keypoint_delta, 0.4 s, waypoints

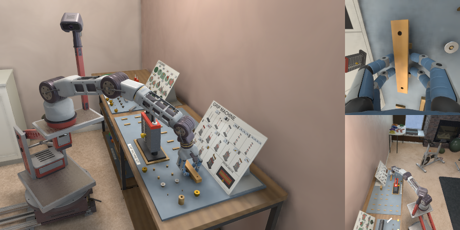R 115 763 958, 18 98 9, -90 20 -39, 32, tips 18 -23 147, 18 24 146, -18 24 147, -18 -24 146. Base. Camera 798, 2 44 90, 100 -4 0

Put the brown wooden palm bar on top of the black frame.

R500500500493501497507498503t501503500i500499500m500497500r500503500 B500500500
